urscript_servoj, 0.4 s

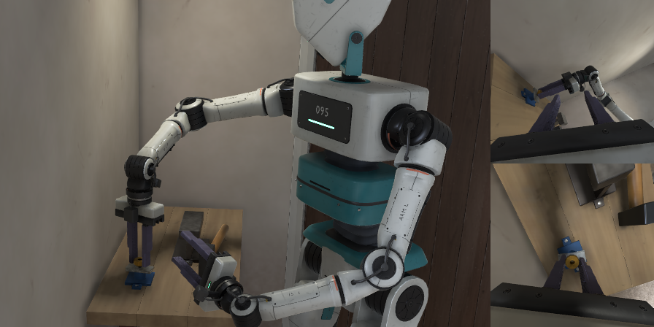R joints 72 45 -93 82 -101 73 -168, 507 -279 800, 0 0 -100, -46 89 0, 33. L joints 28 15 -46 60 -36 62 -38, 482 -73 910, 9 -98 20, -22 18 96, 60. Torso joints 395. Base. Camera 1114 1181 1533, -52 -81 -28, -85 53 4
servoj([1.2641, 0.7790, -1.6207, 1.4308, -1.7560, 1.2799, -2.9386]) # right
rq_move(190) # right
servoj([0.4943, 0.2595, -0.7942, 1.0427, -0.6196, 1.0751, -0.6581]) # left
rq_move(135) # left
set_torso([0.395])
set_base([0.000, 0.000, 0.0000])

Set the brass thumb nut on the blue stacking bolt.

servoj([1.2426, 0.7762, -1.5889, 1.4236, -1.7714, 1.2935, -2.4370]) # right
rq_move(208) # right
servoj([0.4951, 0.2592, -0.7945, 1.0414, -0.6197, 1.0751, -0.6570]) # left
set_base([0.000, 0.000, 0.0001])
